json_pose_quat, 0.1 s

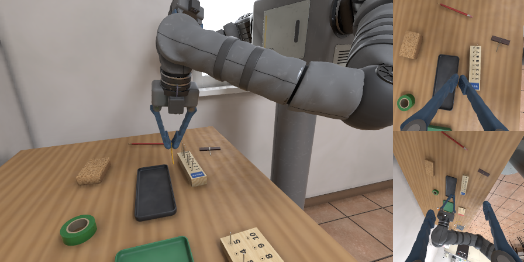R 413 -97 1141, 32 42 -85, -93 -4 -36, 124. L 549 65 916, 0 -34 -94, -95 29 -11, 1. Camera 729 560 1128, -43 -84 -33, -88 47 -5
{"right": {"position": [0.413, -0.097, 1.141], "rotation": [0.271, -0.722, 0.637, 0.020], "gripper": 0.124}, "left": {"position": [0.549, 0.065, 0.916], "rotation": [0.100, 0.577, -0.798, 0.143], "gripper": 0.001}}

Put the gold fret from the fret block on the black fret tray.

{"right": {"rotation": [0.272, -0.722, 0.637, 0.021]}, "left": {"position": [0.581, 0.071, 0.893], "rotation": [-0.007, 0.589, -0.807, 0.042], "gripper": 0.000}}
